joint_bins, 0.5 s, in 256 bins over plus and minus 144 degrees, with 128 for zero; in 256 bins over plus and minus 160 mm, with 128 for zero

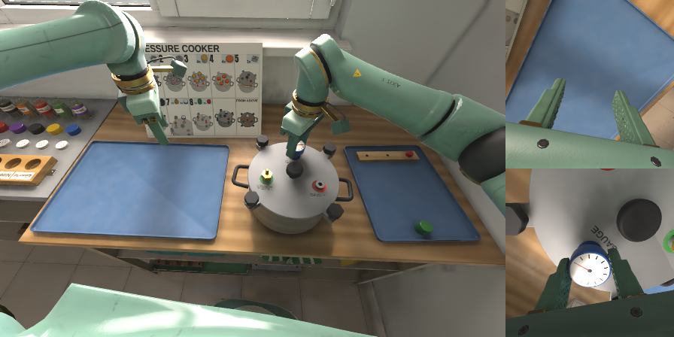R joints 86 17 -77 88 -145 121 149, 514 -52 933, 1 1 -100, -84 55 0, 42. L joints 102 56 -91 107 127 -109 21, 485 281 974, 1 -1 -100, -90 -44 -1, 56. Torso joints 290. Base. Head 8 54. Camera 158 11 1315, 58 8 -81, 14 -99 0

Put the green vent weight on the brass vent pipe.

128 128 128 128 128 128 128 131 128 128 128 128 128 128 128 130 128 128 128 128 128 128
